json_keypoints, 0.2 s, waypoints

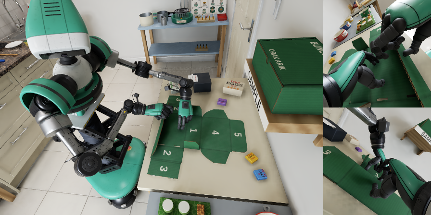R 493 23 65, 52 11 -85, 83 16 53, 25, tips 18 20 106, 16 75 107, 6 44 74, -10 40 66, -21 39 60. L 558 26 19, -18 -6 -98, -20 98 -2, 57, tips 15 -11 124, 24 -84 125, 6 -84 125, -10 -40 66, -21 -39 60. Base. Camera 681 -636 784, -23 69 -69, 97 20 -11
{"right": {"points": [430.2, 10.3, 166.2, 474.0, 19.8, 52.7, 511.1, 27.1, 76.4], "thumb": [17.6, 19.5, 105.8], "index": [16.4, 74.5, 107.4], "middle": [5.8, 43.7, 74.1], "ring": [-9.7, 39.7, 66.1], "little": [-21.3, 39.0, 59.6]}, "left": {"points": [579.3, 33.2, 136.7, 550.7, 64.2, 17.9, 565.9, -11.7, 19.7], "thumb": [14.9, -11.3, 124.4], "index": [23.6, -83.8, 125.4], "middle": [6.1, -83.7, 125.3], "ring": [-9.9, -40.0, 66.5], "little": [-21.4, -39.1, 60.0]}, "base": [0.0, 0.0, 0.000]}

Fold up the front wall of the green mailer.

{"right": {"points": [436.1, 6.7, 143.9, 499.9, 19.8, 41.0, 530.4, 25.0, 69.0], "thumb": [16.9, 22.0, 105.3], "index": [16.4, 75.0, 107.7], "middle": [5.8, 43.7, 74.2], "ring": [-9.7, 39.8, 66.0], "little": [-20.7, 39.1, 60.0]}, "left": {"points": [580.5, 32.3, 125.0, 549.2, 68.6, 7.4, 565.6, -12.9, 7.3], "thumb": [14.8, -9.8, 124.3], "index": [23.6, -84.0, 125.4], "middle": [5.3, -90.4, 127.8], "ring": [-10.7, -40.1, 66.1], "little": [-21.2, -39.1, 60.2]}, "base": [-0.1, 0.0, 0.000]}
